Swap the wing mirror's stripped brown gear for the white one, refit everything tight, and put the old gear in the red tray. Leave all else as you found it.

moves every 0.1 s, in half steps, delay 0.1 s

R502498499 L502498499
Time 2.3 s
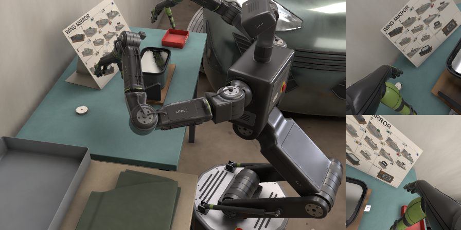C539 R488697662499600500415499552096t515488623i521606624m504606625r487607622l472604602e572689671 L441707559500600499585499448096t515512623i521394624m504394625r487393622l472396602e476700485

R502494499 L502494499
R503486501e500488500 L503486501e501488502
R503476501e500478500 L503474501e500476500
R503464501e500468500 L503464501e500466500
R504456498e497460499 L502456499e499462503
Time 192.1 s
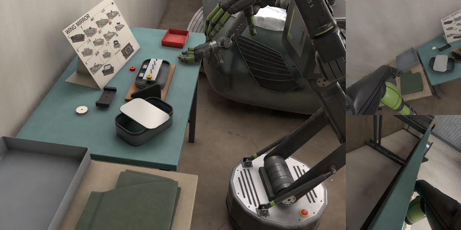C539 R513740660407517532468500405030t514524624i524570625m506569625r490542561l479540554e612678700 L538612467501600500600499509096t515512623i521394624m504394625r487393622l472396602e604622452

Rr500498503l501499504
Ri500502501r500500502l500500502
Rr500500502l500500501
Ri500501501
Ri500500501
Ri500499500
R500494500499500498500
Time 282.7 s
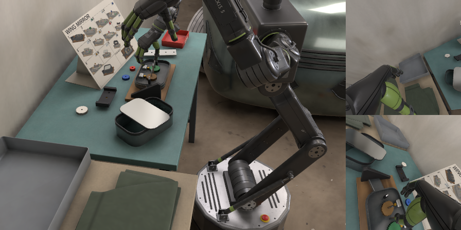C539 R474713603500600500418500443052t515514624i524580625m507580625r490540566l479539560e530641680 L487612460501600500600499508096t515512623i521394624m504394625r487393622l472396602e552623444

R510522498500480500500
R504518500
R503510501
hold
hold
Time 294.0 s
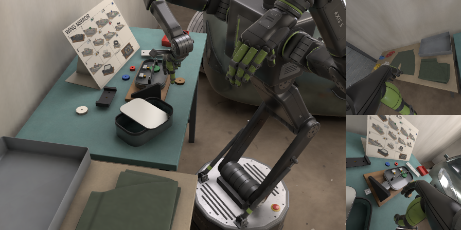C539 R497708561500600500469500595055t515512624i523582625m506581625r490540566l478540559e478630598 L547612423500600501584499554096t515512623i521394624m504394625r487393622l472396602e612622440

B501500516
hold
hold
hold
hold
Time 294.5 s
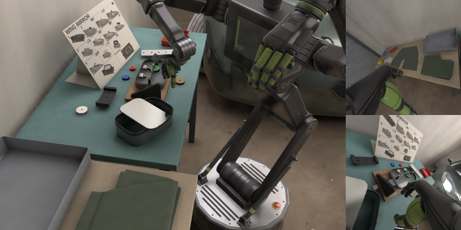C539 R497708556500600500463500593055t515512624i523582625m506581625r490540566l478540559e476630591 L555612420500600501581499559096t515512623i521394624m504394625r487393622l472396602e619622442

hold
hold
hold
R496498502i500501500m500501500
R481500502500494500500t500499500i500502500m500502500
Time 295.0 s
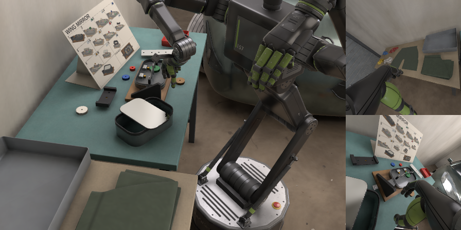C539 R497708556500600500463500593055t515512624i523582625m506581625r490540566l478540559e476630591 L555612420500600501581499559096t515512623i521394624m504394625r487393622l472396602e619622442

R461500502500486500500
R438500499500476500500t500499500
R416500498500468500500
R400500496498464501500
R390500494498460501500
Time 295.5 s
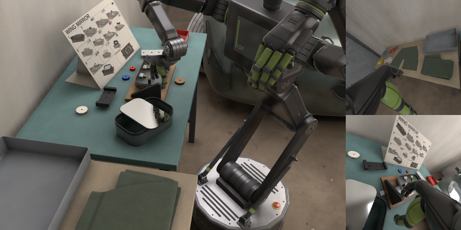C539 R484708555500600501448500586057t515511624i523583625m506583625r490540566l478540559e475630597 L555612420500600501581499559096t515512623i521394624m504394625r487393622l472396602e619622442

R386500494498458501500e500498539
R388500493498458501500e501498532
R388500493498458501500
R386500494499456503500e496520537
R386500494499456503500e495530533
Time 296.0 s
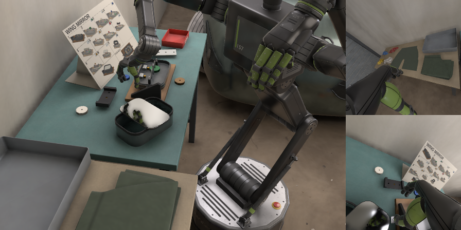C539 R454709553501600500420501561058t515511624i523583625m506583625r490540566l478540559e475631608 L555612421500600501581499559096t515512623i521394624m504394625r487393622l472396602e619622442

R386502494498458501500
R386502494498458501500
R388500493499458503500
R394502492499460503500
R405508492496464502500
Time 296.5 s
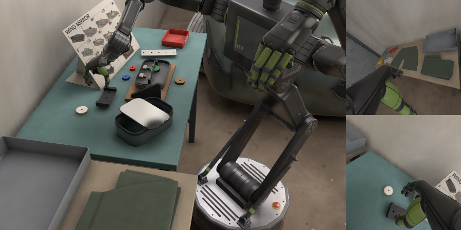C539 R423709551501600501403501525058t515511624i523583625m506583625r490540566l478540559e474637613 L555612421500600501581499559096t515512623i521394624m504394625r487393622l472396602e619622442

R427524493496472502500
R451544498498480501500
R475558498
R490564498499496503500
R499562498
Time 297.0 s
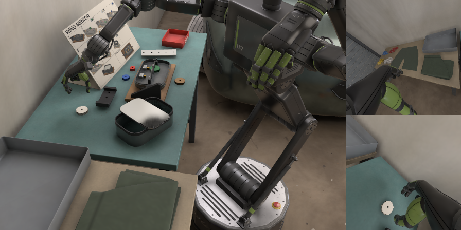C539 R405718550501600501400501503058t515511624i523583625m506583625r490540566l478540559e472645609 L555612421501600501581499559096t515512623i521394624m504394625r487393622l472396602e619622442

R503554501
R503540501498500501500
R503524501
R503512501
R503506501
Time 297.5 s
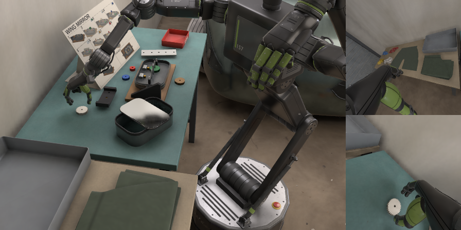C539 R405731549500600500400500502058t515511624i523583625m506583625r490540566l478540559e472651607 L555612421501600501581499559096t515512623i521394624m504394625r487393622l472396602e619622442

hold
hold
hold
R504512500
R505526498
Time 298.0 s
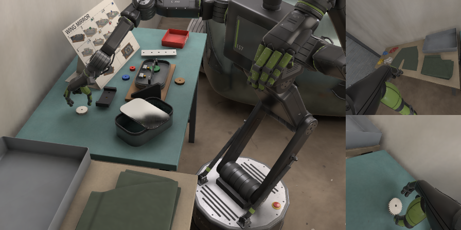C539 R405732549500600500400500502058t515511624i523583625m506583625r490540566l478540559e472652606 L555612421500600501581499559096t515512623i521394624m504394625r487393622l472396602e619622442

R505528498
R503522501
R503512501
hold
hold
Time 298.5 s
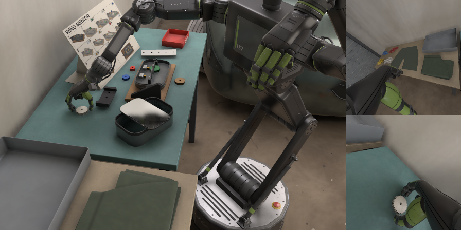C539 R406738549500600500400500502058t515511624i523583625m506583625r490540566l478540559e472655605 L555612421501600501581499559096t515512623i521394624m504394625r487393622l472396602e619622442

hold
R501500502
R501504502
R501506502
R501506502
R501506502
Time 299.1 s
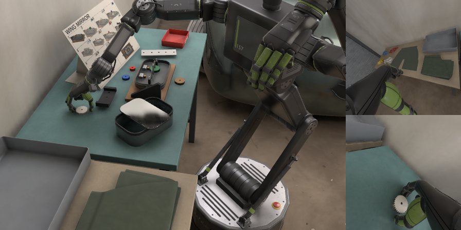C539 R406740549500600500400500502058t515511624i523583625m506583625r490540566l478540559e472656604 L555612421501600501581499559096t515512623i521394624m504394625r487393622l472396602e619622442

R503506501
R503510503
R501498502
hold
hold
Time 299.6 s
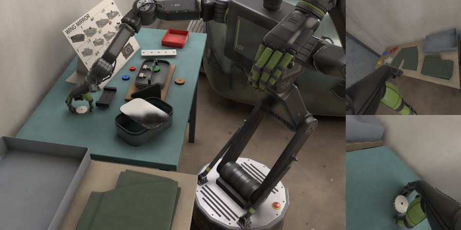C539 R406740548500600500400500502058t515511624i523584625m506583625r490540566l478540559e472657604 L555612421500600501581499559096t515512623i521394624m504394625r487393622l472396602e619622442

hold
hold
Rm500501500
R503498503
R504498505
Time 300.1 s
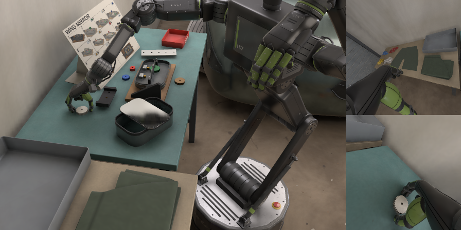C539 R406740549500600500400500502058t515511624i523584625m506584625r490540566l478540559e472657604 L555612421501600501581499559096t515512623i521394624m504394625r487393622l472396602e619622442

R504498505
hold
hold
Rt500506500i500495500m500495500
hold
Ri500495500m500495500
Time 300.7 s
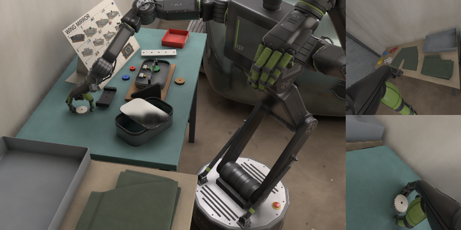C539 R406740549500600500400500502057t515511624i523583625m506583625r490540566l478540559e472656604 L555612421501600501581499559096t515512623i521394624m504394625r487393622l472396602e619622442

Rt500504500i500495500m500495500
Rt500504500i500495500m500495500
Ri500495500m500495500
Rt500499500i500501500m500495500
Rt501506499i500497499m500498499
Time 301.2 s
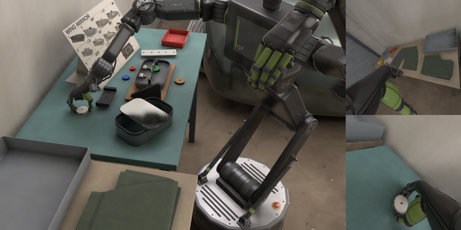C539 R406740549500600500400500502044t515516624i524576625m506576625r490540566l478540559e472656604 L555612421501600501581499559096t515512623i521394624m504394625r487393622l472396602e619622442

Rt501517497i499493499m500494498r500500497l501500498
Rt502527494i499488498m500490497
Rt502526494i499488498m500489497r500500497l501500497
Rt502526494i499486498m500487497r500500497
Rl500500498
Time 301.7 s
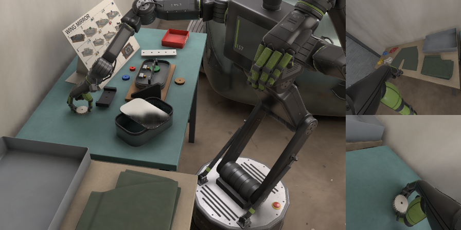C539 R406740549500600500400500502041t515519624i524575625m506575625r490540563l479540557e472656604 L555612421501600501581499559096t515512623i521394624m504394625r487393622l472396602e619622442

Rr500500497l500500498
Rm499487496r500500497l500501498
hold
Rr500501497l500501498
R503498503
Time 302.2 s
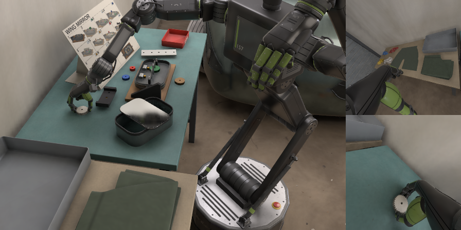C539 R406740549500600500400500502041t515518624i524575625m506575625r490540559l479541554e472656604 L555612421501600501581499559096t515512623i521394624m504394625r487393622l472396602e619622442

hold
Rr499501499l500501498
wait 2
R503482501r500502499
R503462501
R500442500
